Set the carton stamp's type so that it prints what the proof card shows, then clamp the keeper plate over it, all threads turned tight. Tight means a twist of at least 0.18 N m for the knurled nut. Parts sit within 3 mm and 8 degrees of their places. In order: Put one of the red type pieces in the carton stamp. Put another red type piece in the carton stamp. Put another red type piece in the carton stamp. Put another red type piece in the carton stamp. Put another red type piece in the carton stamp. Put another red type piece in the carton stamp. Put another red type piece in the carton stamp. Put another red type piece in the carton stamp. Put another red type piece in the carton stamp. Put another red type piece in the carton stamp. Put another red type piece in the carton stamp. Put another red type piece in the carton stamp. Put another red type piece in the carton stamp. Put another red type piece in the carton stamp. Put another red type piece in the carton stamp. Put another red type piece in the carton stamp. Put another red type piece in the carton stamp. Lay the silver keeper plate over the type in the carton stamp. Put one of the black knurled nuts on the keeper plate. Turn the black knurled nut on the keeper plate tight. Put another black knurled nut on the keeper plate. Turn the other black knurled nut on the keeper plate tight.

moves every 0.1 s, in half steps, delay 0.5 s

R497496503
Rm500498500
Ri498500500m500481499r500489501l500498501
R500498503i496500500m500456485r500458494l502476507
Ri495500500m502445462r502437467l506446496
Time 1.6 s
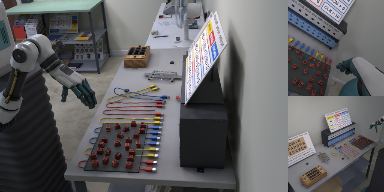C528 R435621471500600500595500470096t515488623i521606624m504606625r487607622l472604602e362632468

Rm502460457r503451448l507440468
Ri498500500m502484470l505463455
Rm501496488l501490466
Rm500499494l500500486
Rt500501500i500499500m500500495r500500495l500501494
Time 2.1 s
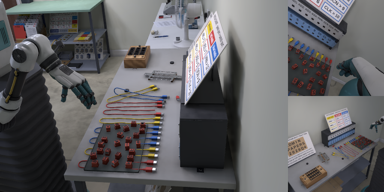C528 R435621471500600500595500470085t515488623i518605624m504571617r487576620l473588608e362632468

R499494504t500512501i500489501
R499492504t500515501i500487501
R497492503t500514501i500485501
R499494502t500513500i500486500
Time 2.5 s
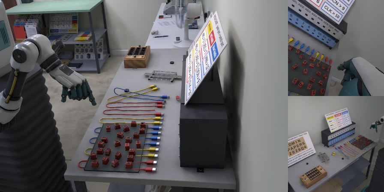C528 R435621471500600500595500470072t515488623i515605624m506544579r490540571l479538566e362632468

Rt500514500i500487500
Rt500513500i500488500
Rt500511500i500488500
Rt500509500i500489500
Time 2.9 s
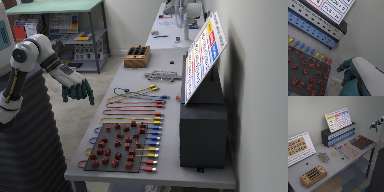C528 R436621472500600500595500470056t515498624i515595625m506544574r490540566l479539560e362632468

Rt500509500i500495500
R498494506t500502500i500496500
Rt500503500
R498494506t500505499i500493499r500500499l500500499
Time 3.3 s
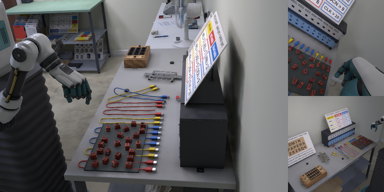C528 R436620471500600500595500470029t515516624i515576625m506544574r490540566l479539560e362631468

Rt500502500i499499500r500501500
hold
hold
Ri500501500l501500501
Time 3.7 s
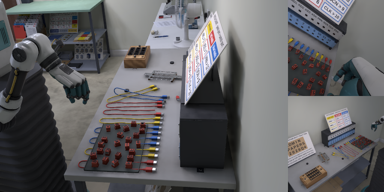C528 R435620472500600500595500470017t515524625i516568625m506544574r490540566l479539560e362631468

hold
R499498504501500498500r500499500
R502498507503502497500
R504498508507502495500
R505500512511504493500
R505500512512504492500
R506500515515504492500
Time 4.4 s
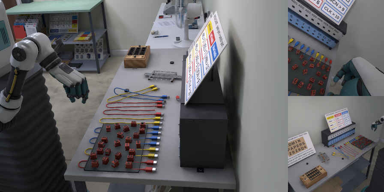C528 R435620472500600500595500470014t515526625i515567625m506544574r490541566l479539560e362631468

R509500518519506490500
R509500521522508490500
R509498523526508488500
R509496526529508488500
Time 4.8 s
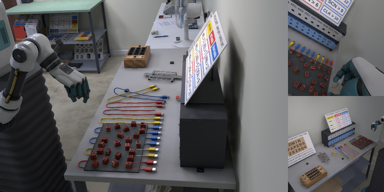C528 R436620473503600505595499468014t515526625i515567625m506544574r490540566l479539560e362632468

R511494527533510486500
R510494529537512487500
R507490529543512486500
R505486531547514487500
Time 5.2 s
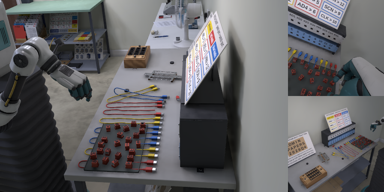C528 R438621477510598517593497464014t515526625i515567625m506544574r490540566l479539560e359633467

R505482531553514490500
R504478529557514491500
R501474527562516492500
R499468523568518494500
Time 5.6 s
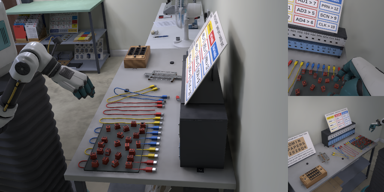C528 R441620483522589540590498456014t515526625i515567625m506544574r490540566l479539560e353635465

R497464516574518497500
R496460507577518499500
R496458499581518503500
R495456491587518505500
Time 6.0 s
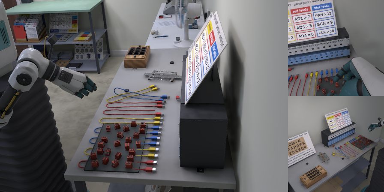C528 R443616489532570564586508449014t515526625i515567625m506544574r490540566l479539560e349636463

R494456479590520508500
R494456466593520510500
R495458454596520513500
R495464441601518514500
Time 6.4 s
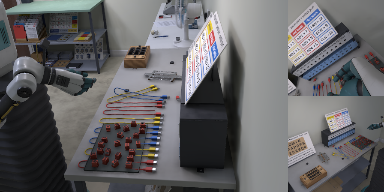C528 R443608493543531585579532448014t515526625i515567625m506544574r490540566l479539560e342637461

R495470428605518515500
R494480417606520516500
R494490408606520516500
R493502400609520516500
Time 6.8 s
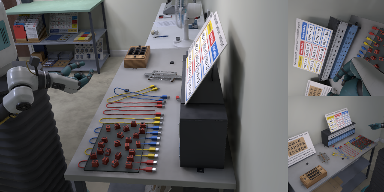C528 R442597488555479581571563468014t515526625i515567625m506544574r490540566l479539560e334637459

R491514393611520515500
R487518388610522512500
R481514382610526506500
R477500381606528498500
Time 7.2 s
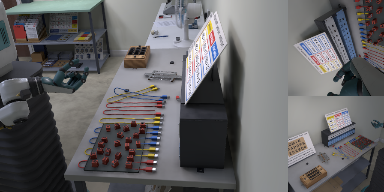C528 R442590469570437534560577519014t515526625i515567625m506544574r490540566l479539560e323636455

R473488389598530489500
R471484397589532484500
R469488406585532483500
R467496412584530481500
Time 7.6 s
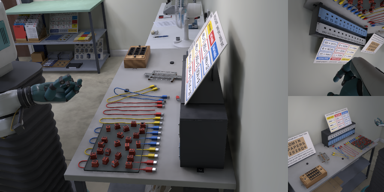C528 R440593444576441473560550562014t515526625i515567625m506544574r490540566l479539560e315633452

R466506419582530480500
R465512426579532480500
R463520435576532481500
R461524444572534480500
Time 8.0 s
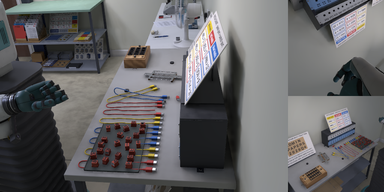C528 R433593418563471428575499566014t515526625i515567625m506544574r490540566l479539560e311630448

R460528451568534481500
R459532458564534483500
R460536464560534485500
R463546469558536486500
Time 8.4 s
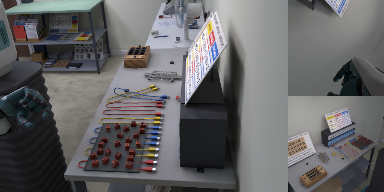C528 R426596402547507412583462541014t515526625i515567625m506544574r490540566l479539560e310626445

R472556477558534494500
R485564487554528501500
R497568500550520506500
R507568514548512509500
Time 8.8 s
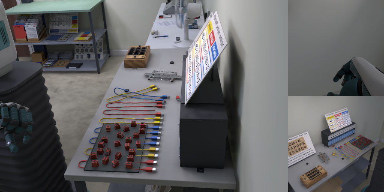C528 R416606390528549418580440492014t515526625i515567625m506544574r490540566l479539560e308621441

R512564523545508509500
R515554531542504509500
R517548538539500509500
R518540541535496508500
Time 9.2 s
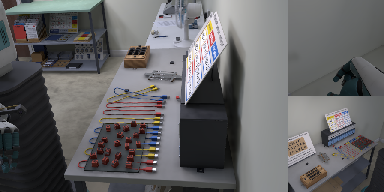C528 R410618386516575435572446456014t515526625i515567625m506544574r490540566l479539560e311623441

R518536541530496507500
R518530541528494508500
R516522540525494505500
R514516536522494505500
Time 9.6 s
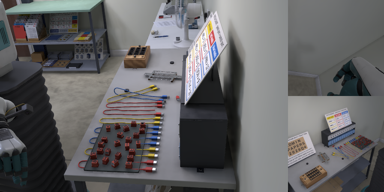C528 R412634392507593465571471436014t515526625i515567625m506544574r490540566l479539560e322629446

R513512532517494504500
R511508527515494504500
R509504521510496503500
R506500515507498501500
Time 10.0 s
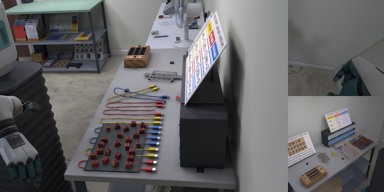C528 R416642401503599486575489435014t515526625i515567625m506544574r490540566l479539560e328631449

hold
hold
hold
B500502504
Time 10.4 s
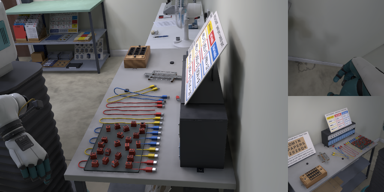C528 R418645406500600497577498437014t515526625i515567625m506544574r490540566l479539560e332632450

B499509515
B498519530
B498528545
B497535556
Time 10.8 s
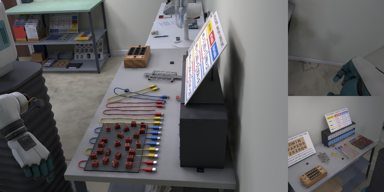C528 R419645408500600500578500437014t515526625i515567625m506544574r490540566l479539560e333632450

B496540564
B495543568
B495543568
B496538562
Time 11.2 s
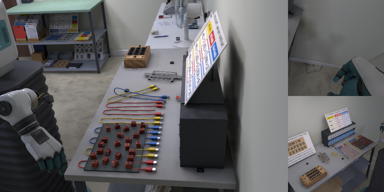C528 R428646419500600501582500442014t515526625i515567625m506544574r490540566l479539560e338632455

B496533554
B497526542
B499516527
B500507512
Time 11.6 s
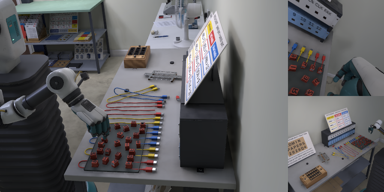C528 R458645464500600500592500462014t515526625i515567625m506544574r490540566l479539560e363632480

hold
hold
hold
hold
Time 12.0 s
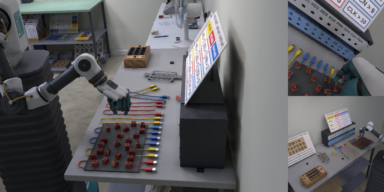C528 R469645491500600500596500474014t515526625i515567625m506544574r490540566l479539560e372631493

hold
hold
hold
hold
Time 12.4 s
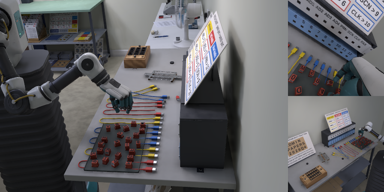C528 R470645492500600500597500475014t515526625i515567625m506544574r490540566l479539560e374631496

R498522496
R498542496
R497536497
hold
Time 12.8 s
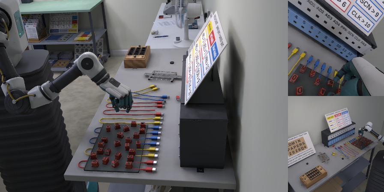C528 R470645493500600500597500475014t515526625i515567625m506544574r490540566l479539560e374632496

hold
hold
R503516497
R505538491
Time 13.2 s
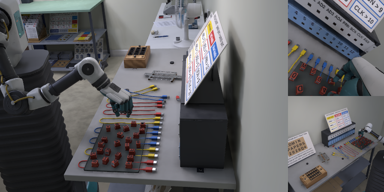C528 R470651492500600500597500475014t515526625i515567625m506544574r490540566l479539560e372633497

R511568483
R514582480
R510578485
R505558491
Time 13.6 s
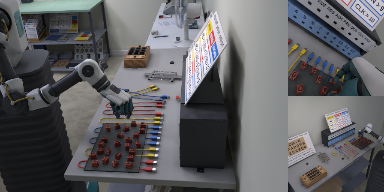C528 R470652492500600500597500475014t515526625i515567625m506544574r490540566l479539560e371633497

R501538498
R500524500
R499510502
hold
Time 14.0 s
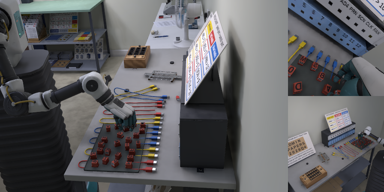C528 R472668488499600501597501475014t515526625i515567625m506544574r490540566l479539560e370636500

hold
hold
hold
Rt500506500i500495500
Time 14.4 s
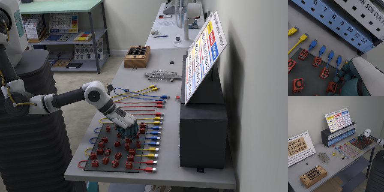C528 R473674487500600500597500475014t515526625i515567625m506544574r490540566l479539560e370637502

hold
Rt500505500i500495500
Rt500501500i500499500
Rt500505498i500495498r500500499l500500499
Rt500509497i501491497m500500497r500500497l500500497
R499492502
R499470502t501508498m500500497r500500497l501500497
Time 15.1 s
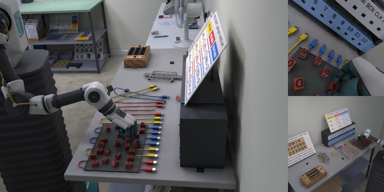C528 R473674487500600500597500475008t515530625i515564626m506544574r490540566l479539560e370637502

R499442502m500500497r500500497l501500497
R494408500500492500500m500500497r500500497
R487388500500482500500m500500497r500500497l500500498
R474402497500460500500m500500497r500500497l500500498
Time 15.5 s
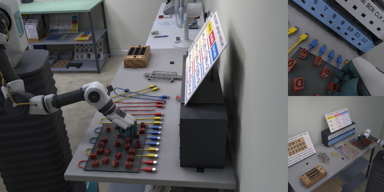C528 R473674487500600500597500475006t515532624i515562625m506544572r490540564l479539558e370637502

R461436493500440500500
R451470493500424500500m500500497r499501498l500501498
R447486492502414501500
R445494493502412501500m500500497
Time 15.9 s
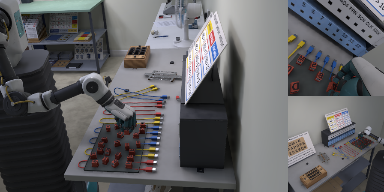C528 R472658487500600500598500480006t515532624i515562625m506544568r491540560l479539555e370632495

R448496493503412500500m500501498r500501499l500501499
R448498493503412500500
R447496492503410500500
R447496492500410500500r500502499l500501499
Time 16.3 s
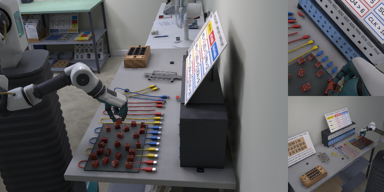C528 R464651486500600499598500521006t515532624i515562625m506544565r490540558l479540552e364620478

R447496492500412500500
R448496493502414501500
R453496494502420501500
R464498496502438501500
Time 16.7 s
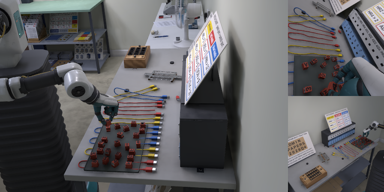C528 R452651484500600500562500579007t515532624i515562625m506545563r490541557l478541551e360600465

R476498498502460501500
R487498500500480503500
hold
hold
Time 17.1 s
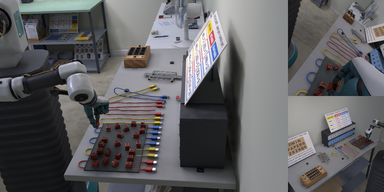C528 R443650482501600500507500600007t515532624i515562625m506545563r490543556l478542551e366603468

hold
hold
B501501504
B503502511
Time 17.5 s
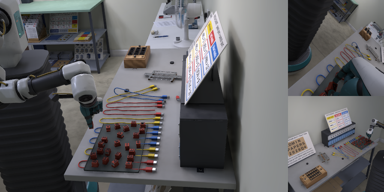C528 R440650481500600500489500599007t515532624i515562625m506545563r490543556l478542551e368605470

B506504519
R500498503 B508506527
B510508534
B512509541
B514510548
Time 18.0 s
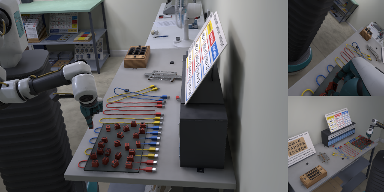C528 R440650482499600500488500599007t515532624i515562625m506545563r490543556l478542551e369606470

B515512555
B517514560
B519515565
B520516569
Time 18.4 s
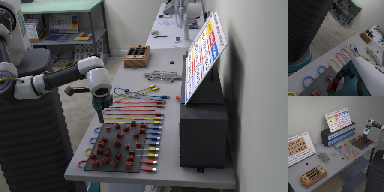C528 R450650493500600500481500598007t515532624i515562625m506545563r490543556l478542551e380606476

B520517574
B521518577
B522518579
B523518581
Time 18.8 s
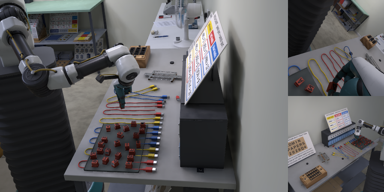C528 R469650519499600500465500594007t515532624i515562625m506545563r490543556l478542551e403606491

R497496500501500498500 B523519583
B523519582
B523519581
B522518580
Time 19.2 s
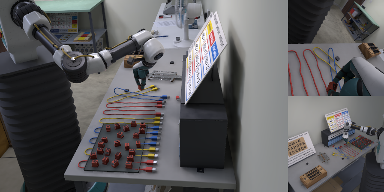C528 R488651559499600500445500584007t515532624i515562625m506545563r490543556l478542551e430606517

B522518579
R496496499 B522518577
B520517573
B519516569
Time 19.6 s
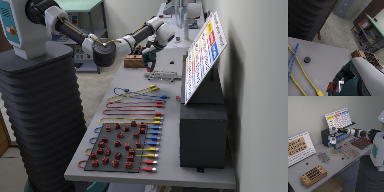C528 R498650608500600500426499567007t515532624i515562625m506545563r490543556l478542551e452605552

B518514563
B517513558
B515512553
B513510546
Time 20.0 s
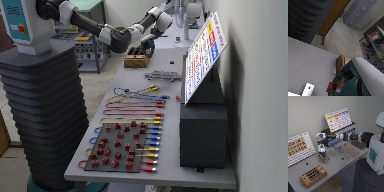C528 R496650656500600500412500548007t515532624i515562625m506545563r490543556l478542551e465605590

B511508539
B509507531
B507506525
B505503517
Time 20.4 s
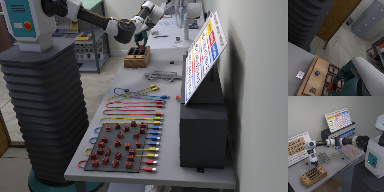C528 R486650694500600500404500529007t515532624i515562625m506545563r490543556l478542551e468605623

B502501509
hold
hold
hold
